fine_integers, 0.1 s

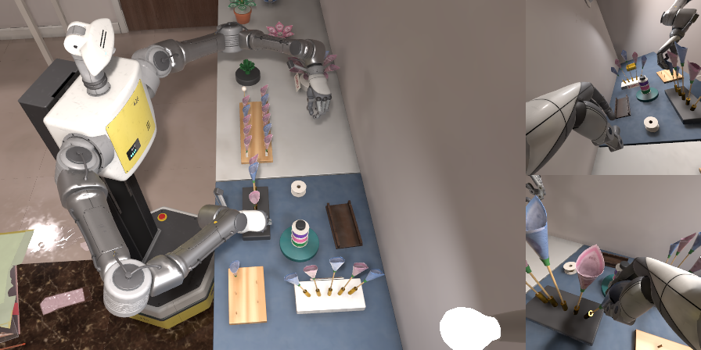R 535 -73 158, -11 39 -91, 96 29 1, 13, tips 16 34 134, 26 63 135, 7 63 135, -11 47 60. L 621 365 244, -4 -33 -94, -64 73 -24, 4, tips 17 -36 122, 18 -65 124, 7 -47 80, -11 -44 71. Base. Camera 811 -779 1397, -20 57 -79, 96 29 -3
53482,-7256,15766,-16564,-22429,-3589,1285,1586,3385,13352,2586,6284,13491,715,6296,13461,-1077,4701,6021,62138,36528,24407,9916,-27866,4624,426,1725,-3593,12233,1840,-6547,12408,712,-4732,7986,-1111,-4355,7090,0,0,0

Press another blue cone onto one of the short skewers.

53319,-7072,15198,-16551,-22419,-3553,0,1685,6082,12354,2300,4911,12935,591,5072,12909,-1076,4709,6023,62150,36523,24418,9916,-27867,4619,431,1705,-3585,12230,1831,-6521,12396,706,-4746,8010,-1111,-4353,7099,-2,3,0
